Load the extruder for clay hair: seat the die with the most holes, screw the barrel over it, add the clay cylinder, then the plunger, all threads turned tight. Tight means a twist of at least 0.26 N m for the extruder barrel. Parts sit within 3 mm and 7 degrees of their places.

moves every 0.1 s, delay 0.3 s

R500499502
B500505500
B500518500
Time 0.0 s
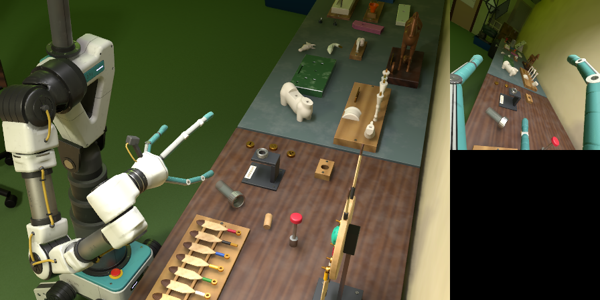C538 R484701520556507582583495444175t500404700i583548700m417548700e393766483

B500534500
B500546500
R503498509 B500551500
B499546500
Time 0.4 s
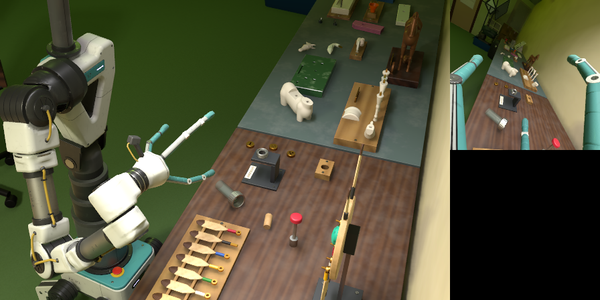C538 R485701522557506582582496444175t500404700i583548700m417548700e394766486

B499533500
B500515501
hold
hold
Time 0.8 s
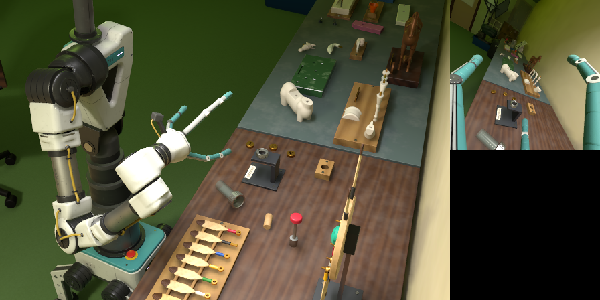C538 R496701545556508582583495444175t500404700i583548700m417548700e404766505

hold
hold
hold
hold
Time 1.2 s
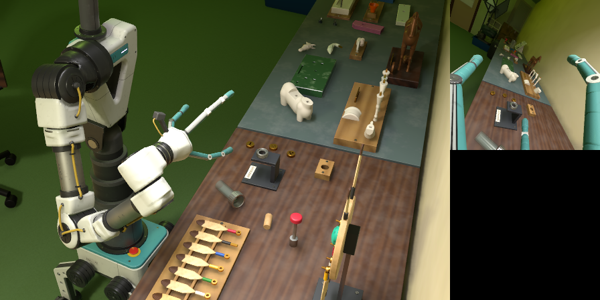C538 R496701545556507582583495444175t500404700i583548700m417548700e404766508

hold
hold
hold
hold
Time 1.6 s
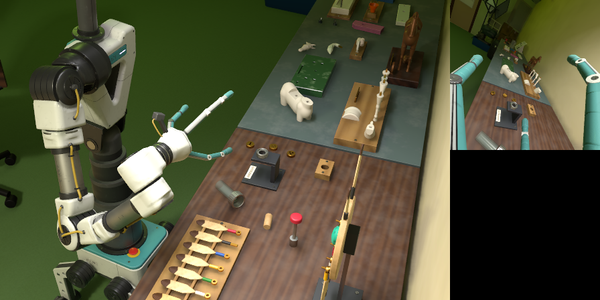C538 R496701545556507582583495444175t500404700i583548700m417548700e405766508

R502502505499500501500t500504500i497498500m503498500
R506505510498500502500t500509500i492495500m508495500
R513510519495500504500t500512500i490494500m510494500
R521515528491500507500t500511500i490495500m510495500
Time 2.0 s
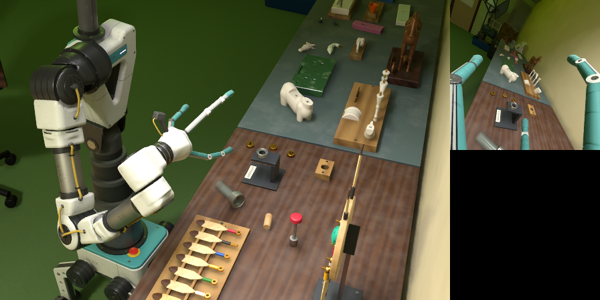C538 R496701545556507582583495444175t500404700i583548700m417548700e405766508

R528518538486500511500t500511500i490495500m510495500
R532519544483501515500t500511500i490495500m510495500e539479478
R533518546481501517500t500511500i491494500m509494500e551472478
R533518546480502517500t500511500i491494500m509494500e560467482
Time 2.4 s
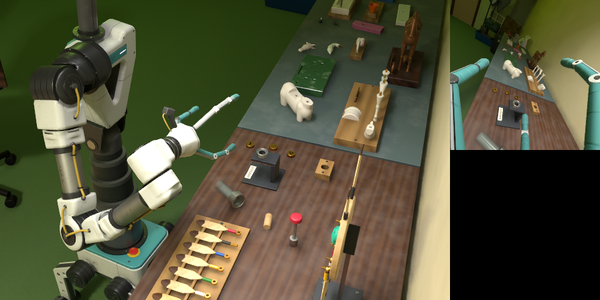C538 R500705550556514582583496444154t500417700i572542700m428542700e407765507

R533518544479502517500t500511500i491494500m509494500e566463488
R532518543478502518500t500511500i490495500m510495500e569460496
R531519542478502518500t500511500i490495500m510495500e569456503
R530520542478502518500t500511500i490494500m510494500e566448503
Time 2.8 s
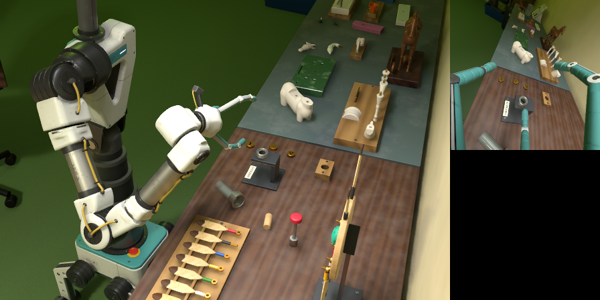C538 R512715567550545574583500444122t500433700i559534700m441534700e424756500

R529523541478502517500t500511500i490494500m510494500e561443503
R529525540478503517500t500512500i490494500m510494500e558435504
R528529540478503517500t500512500i490494500m510494500e555436514
R528532539478503517500t500512500i490494500m510494500e552437525
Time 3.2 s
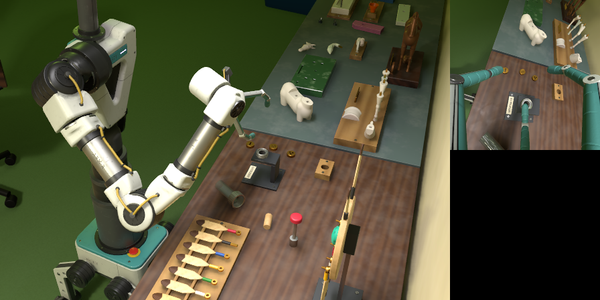C538 R523724581538573557581503442094t500447700i546527700m454527700e450740500

R527536538478503516500t500505499i493496499m507496499e548443537
R527539537479503515500t500520496i475486494m525486494e543451548
R525543534480503514500t500502500i497499500m503499500
R522546531481503513500t500511498i487493497m513493497e528475560
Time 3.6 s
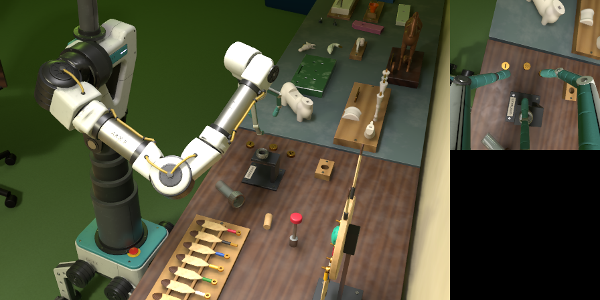C538 R532736593522592533579504438064t500463700i534519700m466519700e470718505

R517545525485502510500t500491502i511506503m489506503e520482552
R512541517488502507500
R506530509493501504500
R502520504
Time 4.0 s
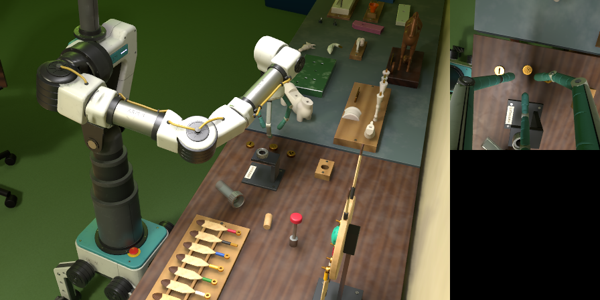C538 R540753603505600508576502435037t500473698i521512697m479512697e484703525

R500509502
hold
hold
hold
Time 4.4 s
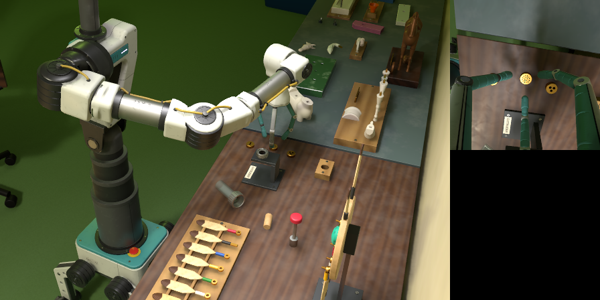C538 R542763606500600500575500434057t500465699i530517700m470517700e487701536

hold
hold
R499499501
R499498502
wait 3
R499500500t500503500i497499500m503499500
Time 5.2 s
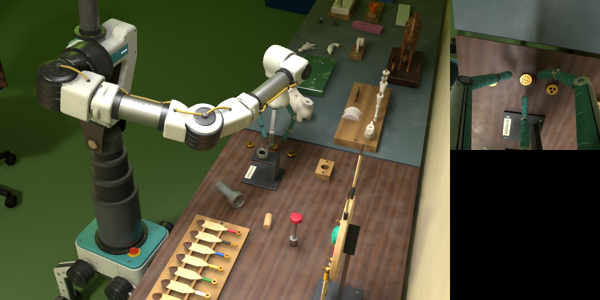C538 R542764606500600500575500434057t500465699i530517700m470517700e487701536

R500501500t500502499i497498499m503498499
R500503500t500507499i491495498m509495498
R500505501t500500501i500499500m500499500
R500505501t500505499i495497499m505497499
R501505501t500500501i502501501m498501501
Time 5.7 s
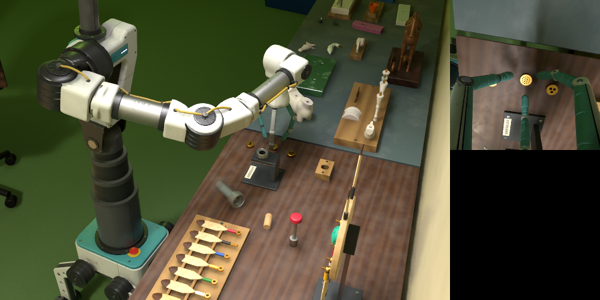C538 R542764606500600500575500434051t500468699i528516699m472516699e487701536

R501505501t500501500
R500505501
R500505501
R500505500
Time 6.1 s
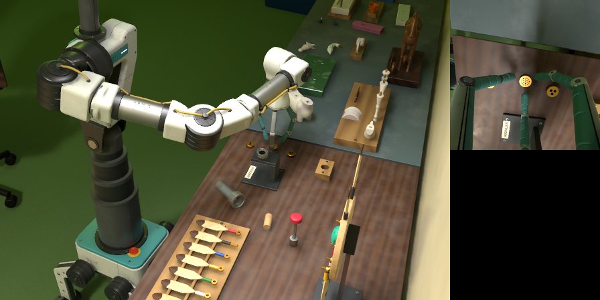C538 R542766606500600500575500434043t500472699i524513698m476513698e487702537

R500505500
R499505501
R499505501
R499505501
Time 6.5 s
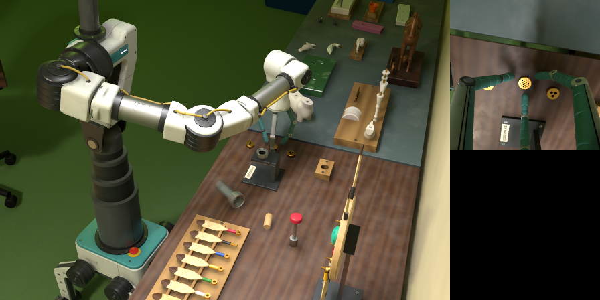C538 R543768606500600500575500434046t500471699i526515699m474515699e487703537

R499505501
R499505501
R499499501
hold
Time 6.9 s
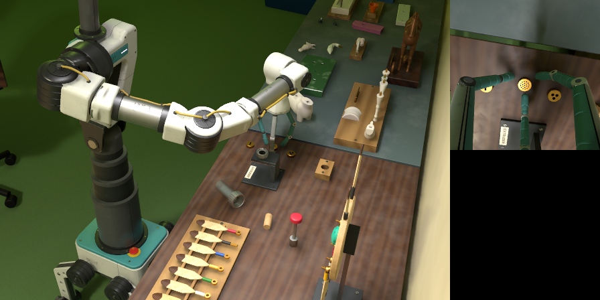C538 R543770606500600500575500434046t500471699i526515699m474515699e487704537

Rm500500501
Ri500500501
hold
hold
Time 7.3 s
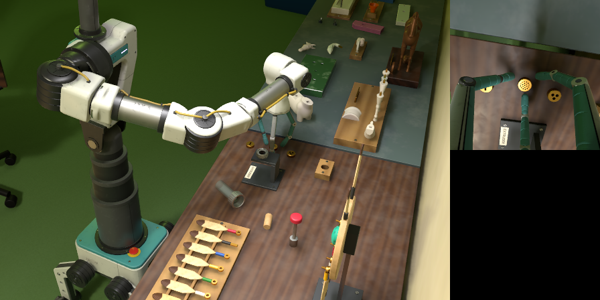C538 R543770606500600500575500434047t500471699i526515699m474515699e487704537

R500499501
R500498501t500502500i497498500m503498500
Rt500505500i495497500m505497500
Ri495497500
Rt500505500i495497500m505497500
Rt500505500i495497500m505497500
Rt500505500i495497500m505497500
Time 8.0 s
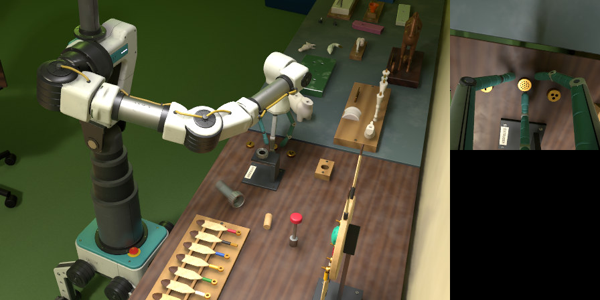C538 R543770606500600500575500434041t500473699i523513700m477513700e487704537

Rt500505500i495497500m505497500
Rt500505500i495497500m505497500
Rt500499500i499499499m501499499
Rt500504498i493496497m507496497
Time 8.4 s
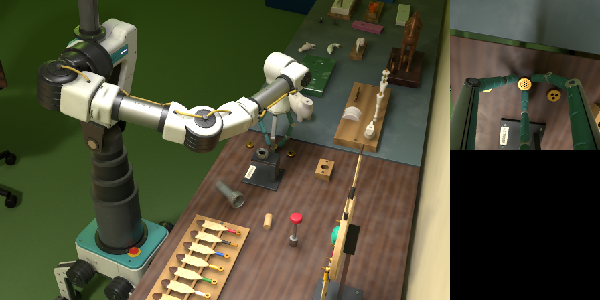C538 R543770606500600500575500434027t500480699i517510700m483510700e487704537

Rt500510496i486492494m514492494
Rt500515495i482490493m518490493
hold
hold
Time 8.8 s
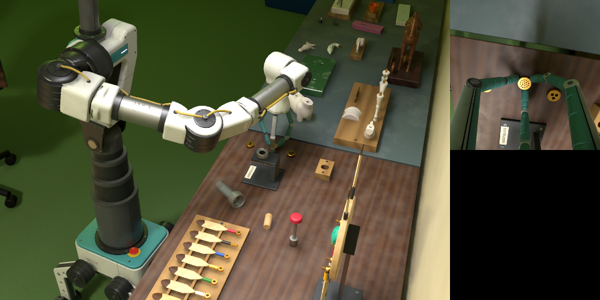C538 R543770606500600500575500434024t500480699i515508700m484509700e487704537

R499495500m517489493
R498489499
R497477494
R495466487
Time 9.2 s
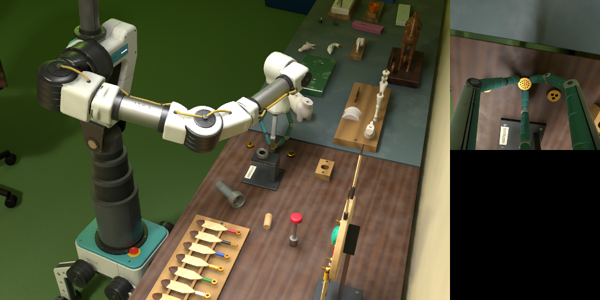C538 R543770606500600500575500434021t500483698i514508699m485509699e487704537

R491455475
R486451464e496470462
R484451454e492460452
R482454448e487458447
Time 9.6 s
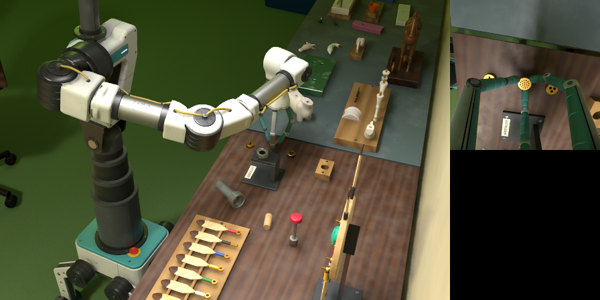C538 R542763604500600500575500434021t500483698i514508699m485509699e487701534

R481460446e482460447
R481467447e479470451
R483478454
R486489463
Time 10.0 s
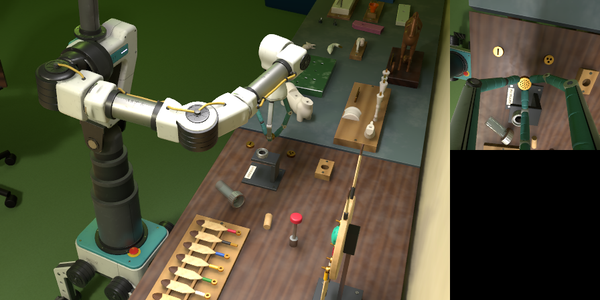C538 R538748591501600500575500434021t500483698i514508699m485509699e485689518

R491498476
R495502487
hold
R499501500499500500500
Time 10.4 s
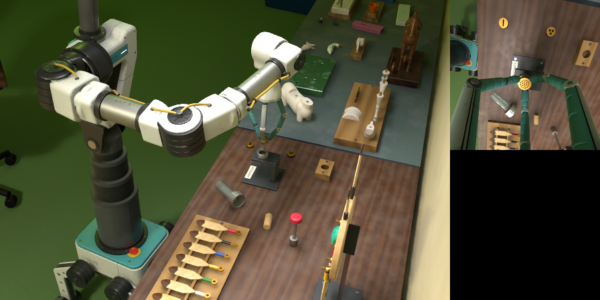C538 R531738572501600501575500434021t500483698i514508699m485509699e477681502

hold
Rt500512496i482491493
hold
R500500502
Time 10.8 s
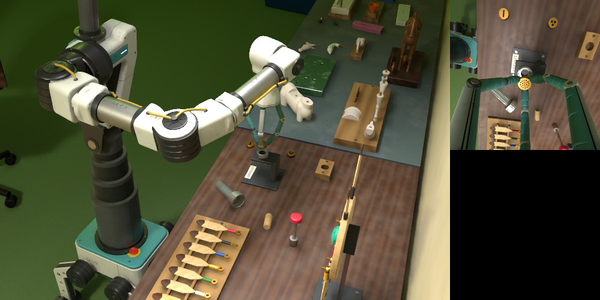C538 R530738568500600500575500434021t500483698i514508699m485509699e476681500

R500501503
R500503503
R500505504
R500506504
